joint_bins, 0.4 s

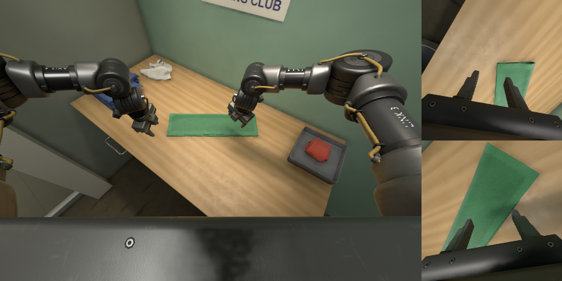R joints 87 17 -106 88 -66 -22 28, 608 -127 963, 35 0 -94, -69 -67 -26, 76. L joints 92 37 -106 110 -71 -16 61, 530 250 996, 23 0 -97, 96 -18 22, 50. Torso joints 850. Base. Head 0 57. Camera 120 0 1533, 54 0 -84, 0 -100 0

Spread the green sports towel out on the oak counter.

130 106 115 103 139 138 79 185 140 133 118 133 130 143 117 117 128 128 128 128 128 128
